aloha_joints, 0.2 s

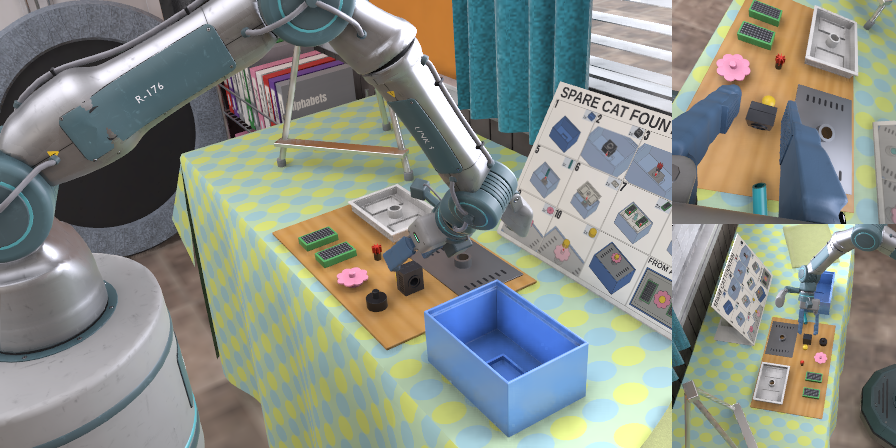R joints 14 62 90 57 56 33, 614 30 80, 4 71 -70, 100 -4 1, 50. Torso joints 247. Camera 42 -838 726, 38 79 -49, 86 -49 -13
[0.249, 1.079, 1.567, 0.992, 0.982, 0.579, 0.56, 0.247]

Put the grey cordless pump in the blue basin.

[0.250, 1.112, 1.553, 0.995, 0.976, 0.571, 0.56, 0.247]
